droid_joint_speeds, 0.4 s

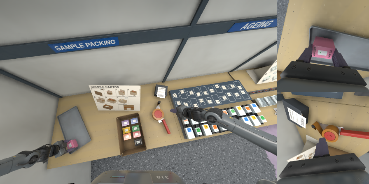R joints 37 75 -79 116 -28 -13 -6, 373 -277 983, 30 41 -86, -82 -34 -45, 0. L joints 46 88 -130 93 0 4 38, 110 558 861, 10 -14 -98, 81 59 0, 63. Torso joints 623. Base. Head 0 67. Camera 218 0 1732, 39 0 -92, 0 -100 0

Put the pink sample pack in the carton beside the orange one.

[0.00, 0.00, 0.00, 0.00, -0.01, 0.00, 0.00, 1.00, -0.13, 0.64, 0.76, 0.70, -0.72, -0.15, -0.41, 0.40, -0.001, 0.000, 0.000, 0.000, 0.00, 0.00]
